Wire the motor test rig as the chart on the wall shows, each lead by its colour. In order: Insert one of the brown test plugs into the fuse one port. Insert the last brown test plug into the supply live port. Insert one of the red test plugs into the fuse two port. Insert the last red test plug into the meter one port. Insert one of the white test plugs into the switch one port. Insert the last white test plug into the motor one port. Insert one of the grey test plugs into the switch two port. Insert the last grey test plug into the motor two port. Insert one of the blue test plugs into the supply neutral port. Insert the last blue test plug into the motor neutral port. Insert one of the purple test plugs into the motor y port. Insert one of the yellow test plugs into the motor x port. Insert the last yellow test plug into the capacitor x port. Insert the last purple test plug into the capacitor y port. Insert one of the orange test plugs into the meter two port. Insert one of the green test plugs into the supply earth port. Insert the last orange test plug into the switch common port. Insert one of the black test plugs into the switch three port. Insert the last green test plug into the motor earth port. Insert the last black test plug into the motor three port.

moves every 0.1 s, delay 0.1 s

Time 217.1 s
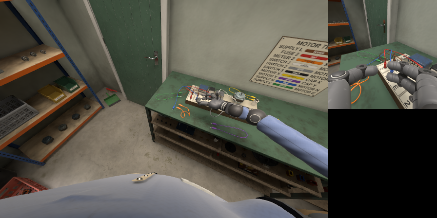C552 R568653395444541572580508559020t500478659i515520660m485521660e680615244

R491488501491479489500
R490490502491478489500
R490491502491477489500
R490491502493476489500
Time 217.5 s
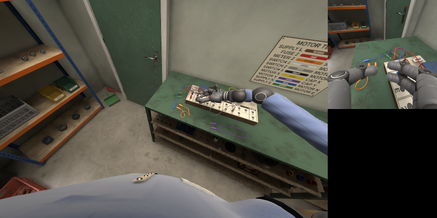C552 R564650395433558546559505580020t500478659i515520660m485521660e679607263

R490492502494475488500
R489493502495474487500
R488493503496473487500
R489494502497475487500
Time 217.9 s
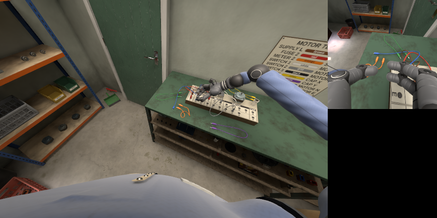C552 R560648395432572515525503597020t500478659i515520660m485521660e671599287

R490495501498477488500
R491496501500478489500
R491497501500478489500e475473544
R490497501500478490500e475464544
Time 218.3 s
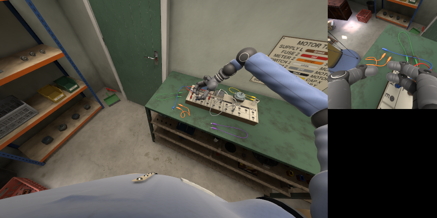C552 R558647394443582494493502600020t500478659i515520660m485521660e661588307

R489496501502477490500e476452543
R490497501504476490500e477449537
R490497500505476490500e475448535
R490497499504476490500e471452533
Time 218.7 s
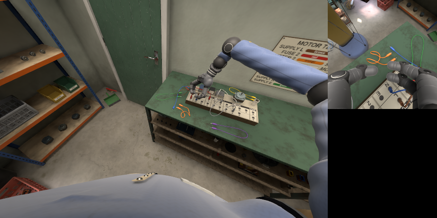C552 R554647394460590481458501591020t500478659i515520660m485521660e652567323

R488497499507468489500e464450535
R485498499511457488500e459447535
R483497499514451489500e459455529
R483496498516449492500e470468519
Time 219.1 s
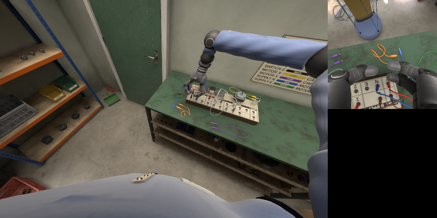C552 R550646394488597480413500550020t500478659i515520660m485521660e636545336

R485500496516449495500e484481509
R486498497516449499500e495482501
R486500496513449502500
R485498497511449504500
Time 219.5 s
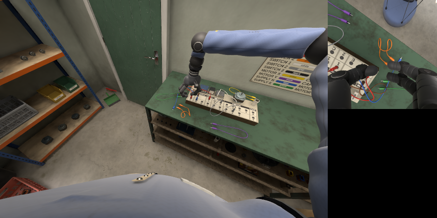C552 R544647394500600499404500473020t500478659i515520660m485521660e633537338

R485499498509450505500
R486499499506452505500e510498493
R487500500504453504500e503496497
R486501499502454503500e497495501
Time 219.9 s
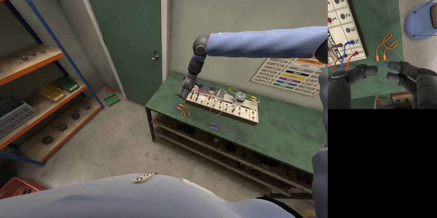C552 R538647394491599506448500414020t500478659i515520660m485521660e635535336

R486503499500455502500
R485505500500454501500
R485508499500453501500
R483512499500452501500
